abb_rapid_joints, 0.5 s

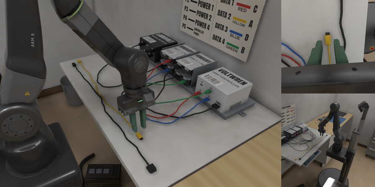R joints 2 25 119 -16 37 101, 383 -110 51, 0 -17 -99, -100 -1 0, 23. Torso joints 490. Base. Camera 114 -567 575, 41 69 -59, 86 -51 1
MoveAbsJ [1.7,25.1,118.7,-16.5,36.9,100.8], vmax, fine, tool0;
g_MoveTo 22.7;
Set_torso [489.6];
Set_base [0.0,0.0,0.0];

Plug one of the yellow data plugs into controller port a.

MoveAbsJ [1.4,26.1,118.9,-16.9,35.9,101.7], vmax, fine, tool0;
Set_base [0.1,0.0,0.0];
